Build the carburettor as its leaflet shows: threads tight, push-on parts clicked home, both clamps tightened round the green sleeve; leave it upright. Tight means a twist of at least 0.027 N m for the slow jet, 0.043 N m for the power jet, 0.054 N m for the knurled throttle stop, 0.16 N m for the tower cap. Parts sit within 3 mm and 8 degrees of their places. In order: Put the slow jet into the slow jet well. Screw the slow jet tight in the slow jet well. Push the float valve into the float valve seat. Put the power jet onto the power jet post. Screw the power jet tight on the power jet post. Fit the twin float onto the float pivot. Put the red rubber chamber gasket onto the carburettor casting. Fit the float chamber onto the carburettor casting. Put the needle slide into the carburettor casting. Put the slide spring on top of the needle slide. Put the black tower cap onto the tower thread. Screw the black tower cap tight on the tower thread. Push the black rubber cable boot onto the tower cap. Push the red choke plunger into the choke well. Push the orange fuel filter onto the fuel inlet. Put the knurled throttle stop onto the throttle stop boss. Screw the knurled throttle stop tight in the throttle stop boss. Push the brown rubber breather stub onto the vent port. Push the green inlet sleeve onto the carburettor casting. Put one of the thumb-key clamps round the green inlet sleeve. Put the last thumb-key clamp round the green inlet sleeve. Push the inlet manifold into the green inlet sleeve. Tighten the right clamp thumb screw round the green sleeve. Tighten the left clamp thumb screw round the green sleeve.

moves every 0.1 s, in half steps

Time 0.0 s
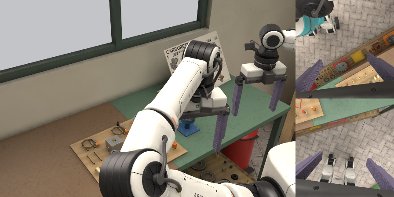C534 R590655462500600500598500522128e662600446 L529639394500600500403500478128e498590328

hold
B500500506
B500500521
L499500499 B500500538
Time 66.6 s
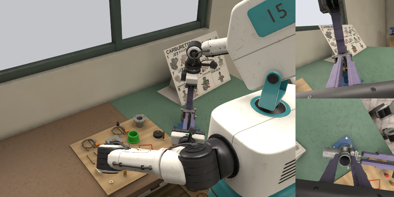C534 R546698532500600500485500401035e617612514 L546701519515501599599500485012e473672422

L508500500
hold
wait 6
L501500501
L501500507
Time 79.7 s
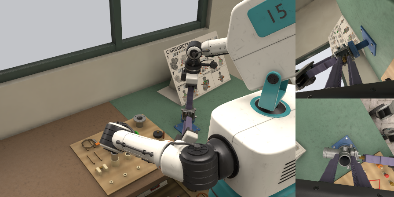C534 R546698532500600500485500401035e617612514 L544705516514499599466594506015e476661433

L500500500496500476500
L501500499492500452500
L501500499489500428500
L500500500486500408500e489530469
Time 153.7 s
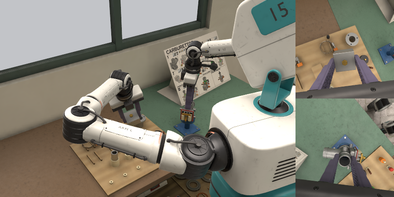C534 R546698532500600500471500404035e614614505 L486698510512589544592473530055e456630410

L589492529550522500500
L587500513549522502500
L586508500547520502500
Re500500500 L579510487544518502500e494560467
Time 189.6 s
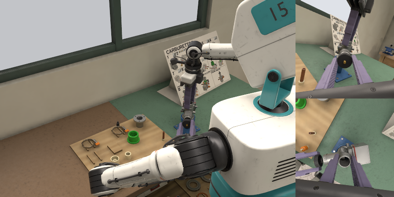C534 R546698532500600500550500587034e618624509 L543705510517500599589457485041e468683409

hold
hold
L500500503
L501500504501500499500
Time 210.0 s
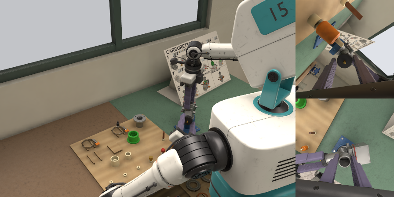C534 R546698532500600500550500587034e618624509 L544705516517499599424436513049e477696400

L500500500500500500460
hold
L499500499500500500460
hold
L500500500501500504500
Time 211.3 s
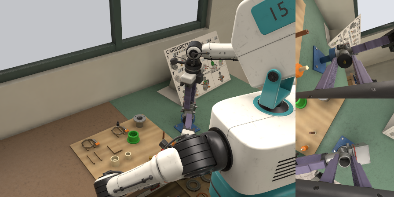C534 R546698532500600500549500587034e618624509 L544705516517500599516401497041e472689408

L500498500519500601500
L500496500519500601500
L500496500519500601500e492478527
L500496500521500599500
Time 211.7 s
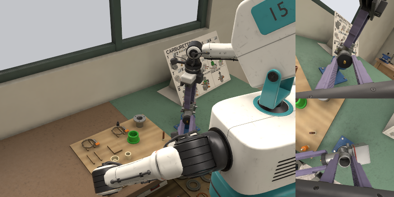C534 R546698532500600500550501587034e618624509 L544705516517501599585450485041e470684413

L500496500521500599500
L500496500521500599500
L501496501519500601500e497478528
L503496500519500601500
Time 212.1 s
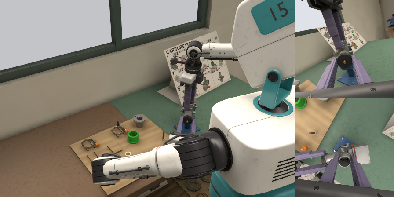C534 R546698532500600500550500587034e618624509 L544705517517500599595526484041e469680418

L501496499519500601500
L501496499519502601500e499476525
L503498500519502601500
L503498500519502601500
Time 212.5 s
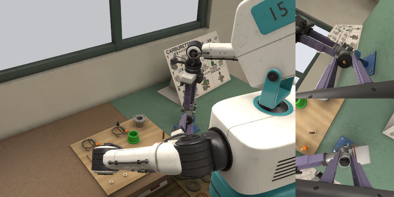C534 R546698532500600500549500587034e618624509 L543705517517500599549587491041e469675424

L503498500519502601500e502476528
L503498500519500598500
L503498500517500581500
L503498500512502558510
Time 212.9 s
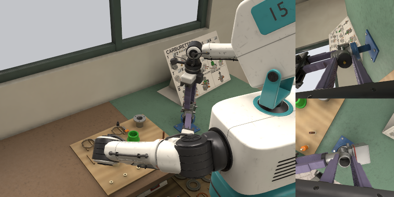C534 R546698532500600500549500587034e618624509 L543705517516500599486599502041e469670429

L503498500506502533508
hold
hold
L501500499
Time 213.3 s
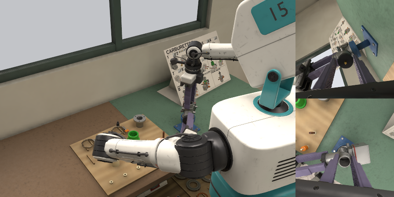C534 R546698532500600500550500587034e618624509 L544705517517499599466594506049e470669430

hold
hold
hold
hold
L500500500496500476500e501504499
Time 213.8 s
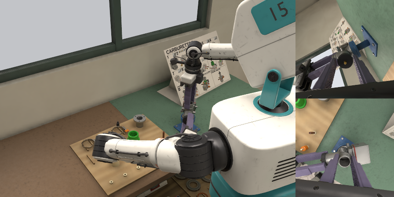C534 R546698532500600500550500587034e618624509 L544705517517499599469595506049e469669430

L500500500491500450500
L500500500487500426500
L499498499483500408500
L500500497482500401500e498522474
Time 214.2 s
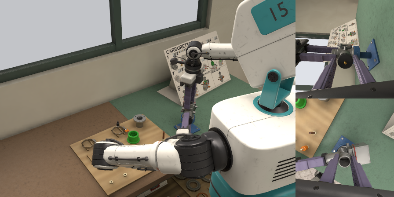C534 R546698532500600500550500587034e618624509 L544705517517500599529596495049e469673426

L501500499484500399500
L500500500484500399500
L500500500484502399500
L501498499484502399500e500518477
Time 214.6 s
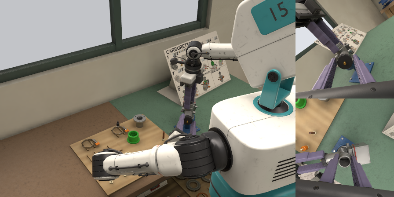C534 R546698532500600500550500587034e618624509 L544705517517499599587547485049e469678420

L500500500482500401500
L500500500482500401500
L499500499484500399500e505520476
L500500497484500399500
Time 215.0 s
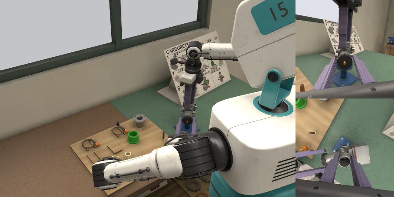C534 R546698532500600500550500587034e618624509 L544705517517499599594471484049e470683415

L501500499484500399500
L500500500482502398500
L500500500482502401500e506516480
L500500500482500401500
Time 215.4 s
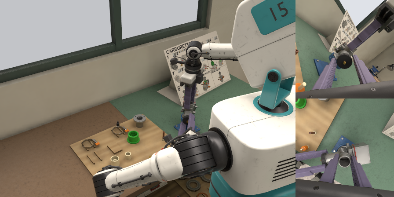C534 R546698532500600500550500587034e618624509 L544705517517499598555417490049e472687409

L501498499482500398500
L501500499484500399500e512520478
L500500500482500401500
L500498500482500401500
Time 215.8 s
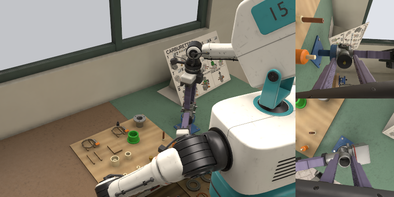C534 R546698532500600500550500587034e618624509 L544705517517500599471404505049e474692405

L501498499484500402500
L501500499486500419500e513516482
L499500499490500440500
L500500500495500466500
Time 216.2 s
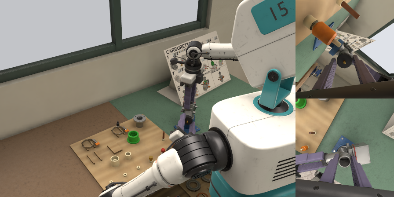C534 R546698532500600500550500587034e618624509 L544705517517499599426434512049e477696400

L500500500
hold
L500500500499500501460
L500500500500500500460
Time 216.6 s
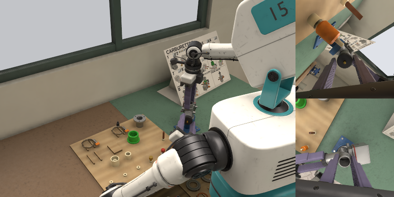C534 R546698532500600500550500587034e618624509 L544705517517500599424436513049e478696400

L500500500501500501460
hold
L500500500500500500490
L500500500500500500490
L500500500500500503490
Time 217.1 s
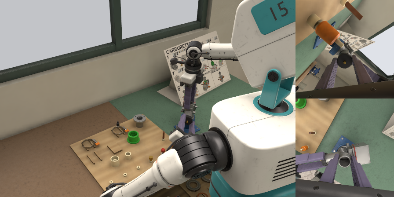C534 R546698532500600500550500587034e618624509 L544705517517499599424436512042e478696400

L500500500502500523500
L500500500509500547500
L500500500513500571500e484482521
L500500500517500589500
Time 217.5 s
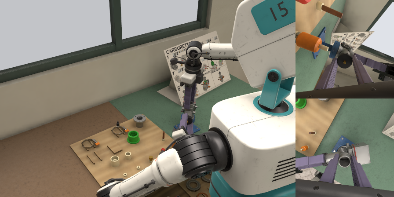C534 R546698532500600500550500587034e618624509 L544705517517499599450414508042e476694402

L500498500518500597500
L500498500516498598500
L500498500518498597500e487478527
L500498500518500597500
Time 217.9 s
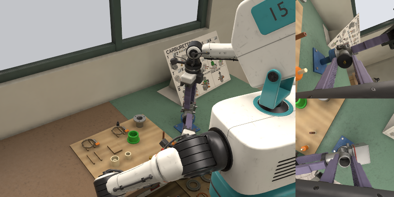C534 R546698532500600500549500587034e618624509 L544705517517500599531405494042e473689407

L500498500519500598500
L500498500519500598500
L500496500518500597500e492480524
L500496500518498597500
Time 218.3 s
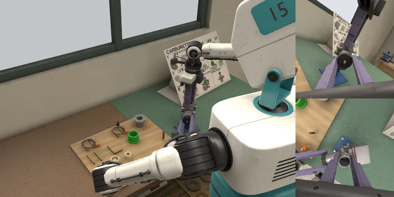C534 R546698532500600499549501587034e618624509 L544705517517500599587453485042e471685412

L500496500519500598500
L500496500519500595500e495478527
L500496500515500580500
L501496499512500558500
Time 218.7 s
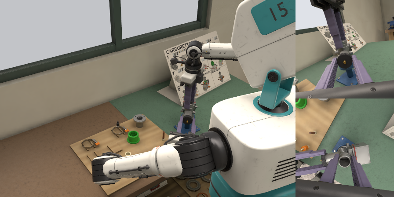C534 R546698532500600499549501587034e618624509 L544705517517500598598512483042e469680417

L501498499508500531500
hold
hold
L501496499505500523500
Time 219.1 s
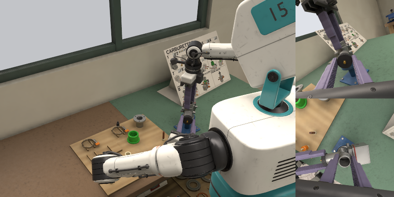C534 R546698532500600500549500587034e618624509 L544705517517500599595528483042e469680418

L501496499510500551500
L501496499515500577500
L501496499518500594500e501478527
L503498500521500602500
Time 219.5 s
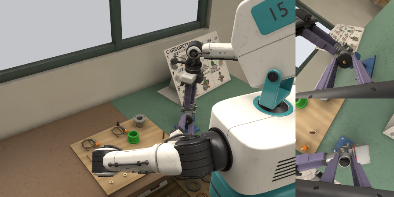C534 R546698531500600499549501587035e618624509 L544705517517500599561579490042e469676422

L503498500521500605500
L501498499519500606500e502472531
L497500500518500605500
L494500503517500589490
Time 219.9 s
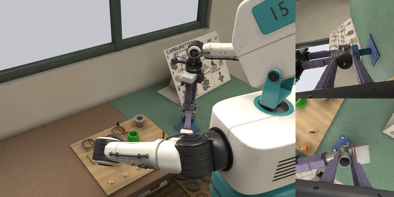C534 R547698531500600499550501587035e618624509 L544705517518500598489599502042e469671428

L496500501511498567490
L499500501506498538490
L499498501504500516490
L500500500503500506490
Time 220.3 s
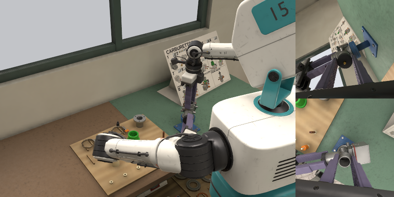C534 R547698531500600499550501587035e618624509 L544705517517500599469595506042e470669430

hold
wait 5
L499500501501500504510
L499500501501500504507
hold
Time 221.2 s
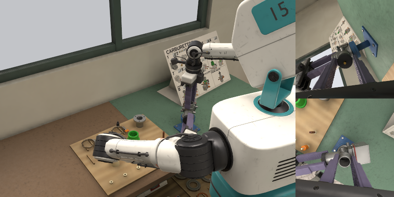C534 R546698531500600499550500587035e618624509 L544705517517499599468594506051e470669430

L500500500
L501500499499500490500
L501500499494500467500
L499500499490502443500e495508486
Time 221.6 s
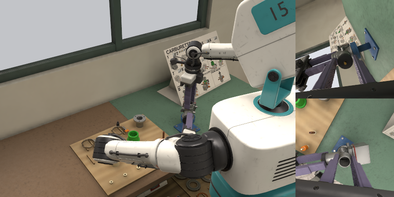C534 R546698531500600500550500587034e617624509 L544705517517499599484599503049e470670429

L499500496487502423500
L499500496485500412500
L500500497483500408500
L500500497486500416500
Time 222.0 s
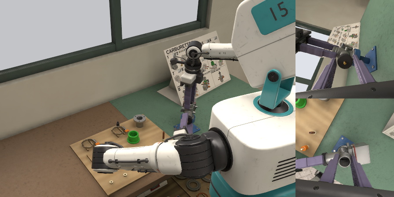C534 R546698531500600500550500587034e617624509 L544705516517499599548587492049e469675424

L499500499489500433500e499512484
L497500486492502457500
L494500465496500482500
L484502446493504501479
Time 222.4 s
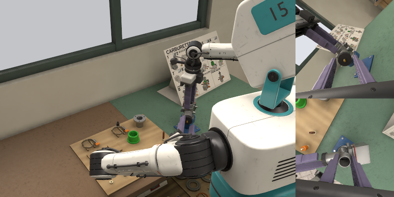C534 R546698531500600500550500587034e617624509 L543705511517501598570571487049e468676419

L472500436486516517500
L454496447480526525500
L437492472478532529500
L425488497478536532500
